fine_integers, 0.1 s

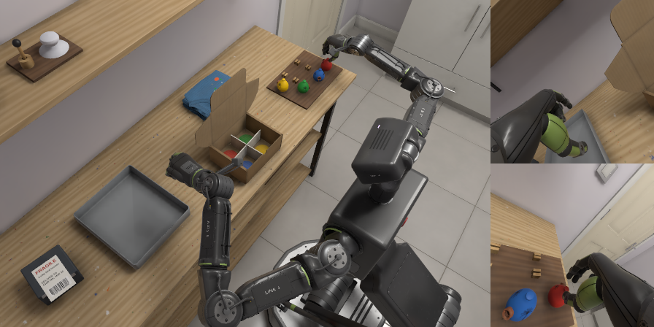R 505 -614 885, 21 -12 -97, 84 -48 25, 24, tips 15 27 124, 23 66 126, 7 66 125, -10 40 66, -21 39 59. L 528 253 999, 41 -4 -91, -90 11 -42, 49, tips 15 -3 124, 15 -90 125, 6 -43 74, -10 -40 66, -22 -39 60. Base. Camera -9 693 2015, 33 -47 -82, -80 -61 3
50516,-61376,88465,25284,14615,1821,2377,1477,2741,12438,2324,6646,12569,656,6590,12492,-980,4016,6564,-2104,3942,5930,52758,25332,99914,-18695,21080,-4546,4851,1495,-331,12423,1545,-9039,12520,633,-4326,7394,-1011,-3997,6578,-2152,-3940,5983,0,0,0

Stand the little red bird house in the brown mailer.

50558,-61333,87111,25287,14620,1815,2336,1493,2769,12435,2322,6651,12567,654,6596,12489,-985,4005,6578,-2154,3928,5896,52756,25331,99918,-18712,21087,-4564,4853,1514,-330,12420,1532,-9015,12595,634,-4364,7359,-1013,-3999,6576,-2108,-3947,5923,10,-10,0
